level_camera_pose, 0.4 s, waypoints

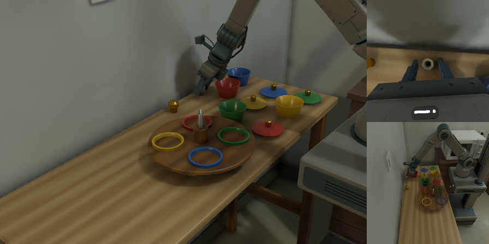R 36 551 1229, -41 88 26, 53 0 85, 46. Camera 574, -2 48 88, 100 5 0
R509638557459588526553500585046

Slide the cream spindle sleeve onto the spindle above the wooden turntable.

R509638557459588525553500585006
